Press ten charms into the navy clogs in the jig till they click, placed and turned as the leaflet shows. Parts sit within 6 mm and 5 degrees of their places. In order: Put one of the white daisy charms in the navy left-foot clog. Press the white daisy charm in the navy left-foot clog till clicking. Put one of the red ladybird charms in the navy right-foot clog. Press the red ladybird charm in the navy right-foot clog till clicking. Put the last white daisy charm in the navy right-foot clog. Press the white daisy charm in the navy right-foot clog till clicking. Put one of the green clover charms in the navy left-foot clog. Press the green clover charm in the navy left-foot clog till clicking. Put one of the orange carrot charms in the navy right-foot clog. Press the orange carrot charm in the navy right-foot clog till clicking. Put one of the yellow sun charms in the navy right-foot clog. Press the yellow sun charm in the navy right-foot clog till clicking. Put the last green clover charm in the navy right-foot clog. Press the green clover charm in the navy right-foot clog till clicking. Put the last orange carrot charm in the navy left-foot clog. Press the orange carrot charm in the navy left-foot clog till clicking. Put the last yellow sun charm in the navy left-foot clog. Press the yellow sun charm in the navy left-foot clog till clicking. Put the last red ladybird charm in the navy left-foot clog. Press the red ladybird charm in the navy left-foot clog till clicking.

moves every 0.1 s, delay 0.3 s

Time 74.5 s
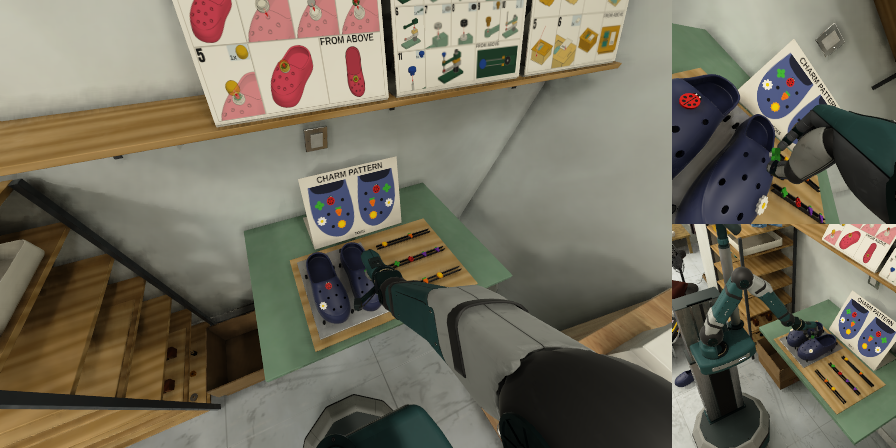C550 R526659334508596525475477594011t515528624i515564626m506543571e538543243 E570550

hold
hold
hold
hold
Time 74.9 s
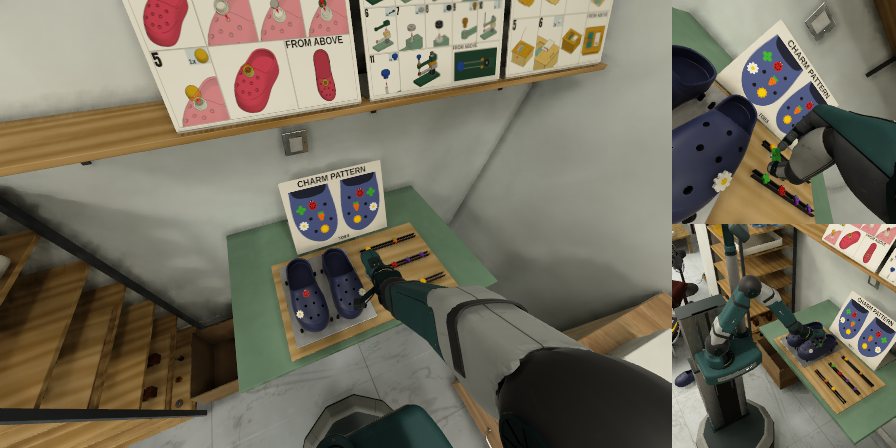C550 R525659334508597525475477594011t515528624i515564626m506543571e537543243 E570550

hold
hold
hold
hold
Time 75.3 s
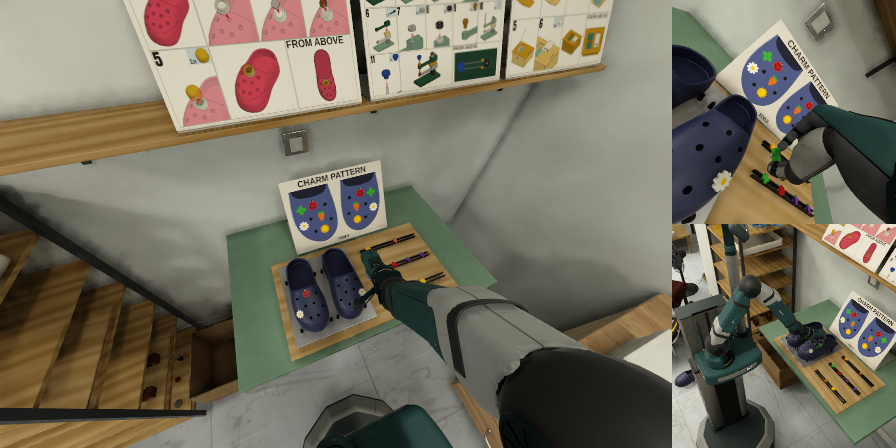C550 R526659334508596525475477594011t515528624i515564626m506543571e538543243 E570550

R494504497501498500500
R487509494502496500500
R484514494502496499500
R486515495502496500500
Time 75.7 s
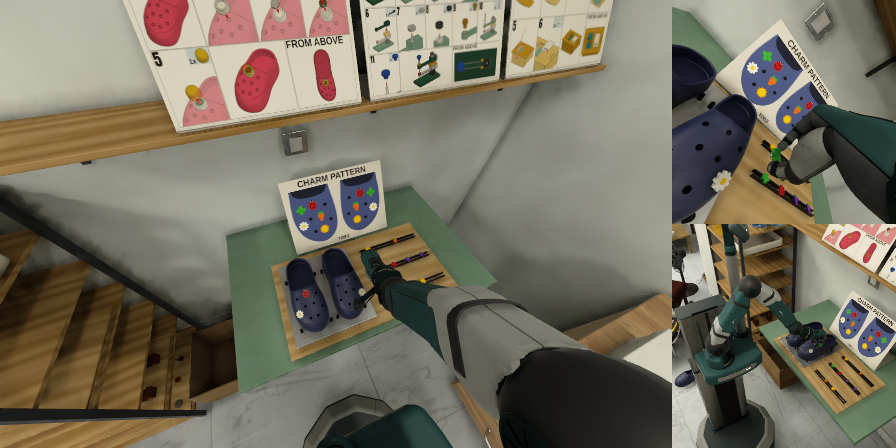C550 R526659334508596525475477594011t515528624i515564626m506543571e538543243 E570550

R490513497
R494508498501499500500
R496505499
R498503500
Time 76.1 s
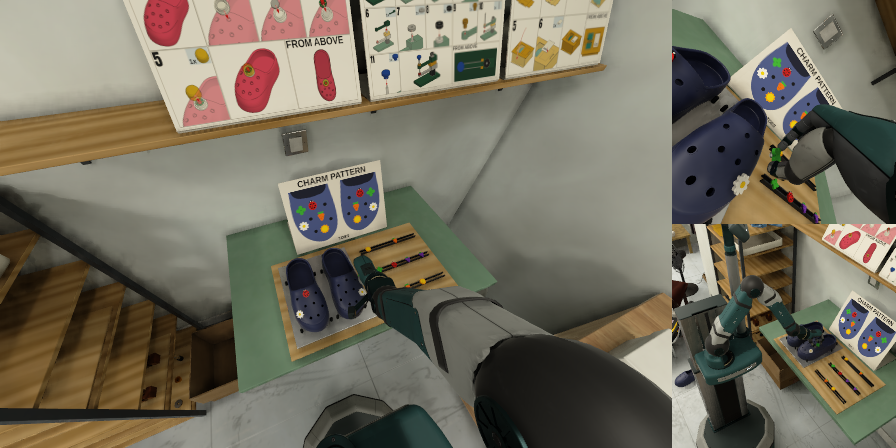C550 R520664332507596528470475592011t514528624i515564626m506543571e536545246 E570550

R499502500500500500500
hold
hold
hold
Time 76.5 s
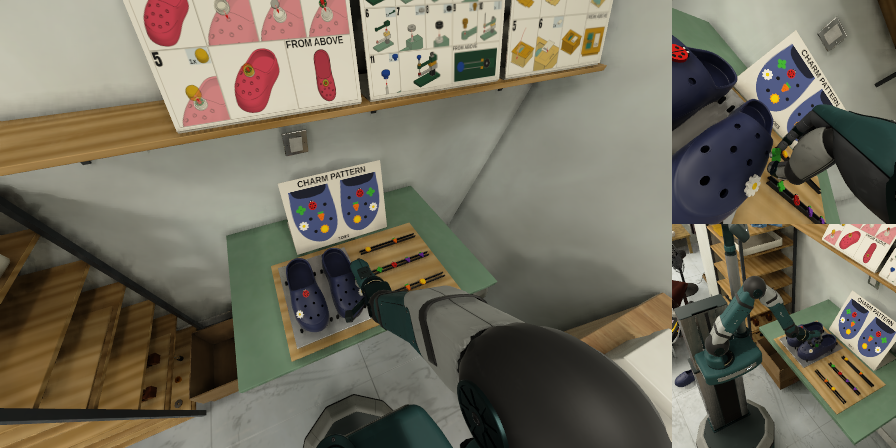C550 R519667332507595529469474592011t514528624i515564626m506543571e535547248 E570550

Rt501503500
hold
R500499500
hold
hold
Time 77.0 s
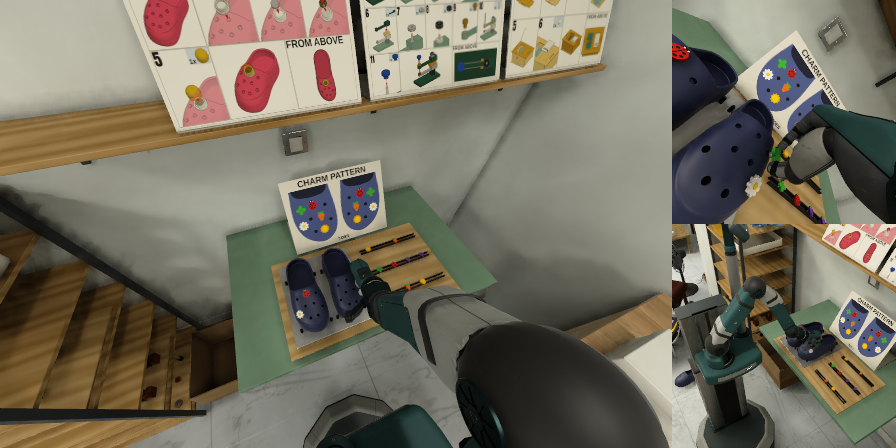C550 R519667332507595529469474592011t515528624i515563625m506543571e535547248 E570550

R500500500
R499501500
R499502500499501501500
R498502500
R498503500
R498504500500500501500
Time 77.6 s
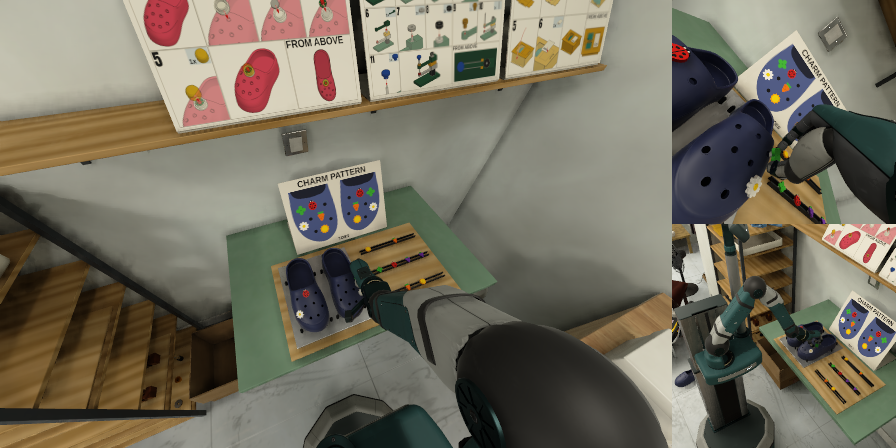C550 R518667332507596529469474592011t515528625i515563625m506543571e535547248 E570550

R498504501
R499504500
R499502500
hold
